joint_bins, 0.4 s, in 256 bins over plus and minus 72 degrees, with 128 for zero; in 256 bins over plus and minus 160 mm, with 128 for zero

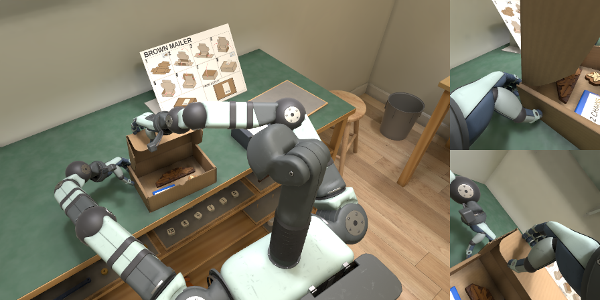R joints 134 1 72 76 55 2 -23, 591 87 1028, 29 13 -95, 91 26 32, 52, tips 12 8 104, 17 71 105, 3 73 105, -11 72 102. L joints 106 20 16 44 -49 -46 10, 639 133 845, -32 -56 -76, -87 49 0, 52, tips 12 -7 104, 17 -72 105, 3 -71 105, -10 -72 102. Torso joints 564. Base. Camera -204 327 1753, 60 -40 -70, -55 -84 1

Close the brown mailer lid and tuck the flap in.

124 132 129 144 129 133 139 168 128 128 129 128 128 128 128 128 128 128 128 128 125 128 132 123 129 125 128 163 128 128 128 128 128 128 128 128 128 128 128 128 128 128 128 128
